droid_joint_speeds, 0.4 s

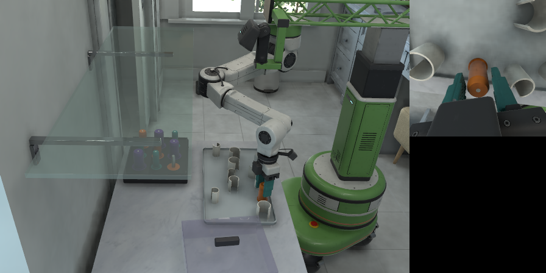R joints -32 87 -98 107 84 -83 119, 440 518 53, 0 0 -100, 35 -93 -1, 43. Torso joints 284. Base. Camera 678 1599 929, -2 -85 -53, -100 1 3

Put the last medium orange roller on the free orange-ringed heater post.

[0.00, 0.00, 0.00, 0.00, 0.00, 0.00, 0.00, 0.97, 0.000, 0.000, 0.000, 0.000]
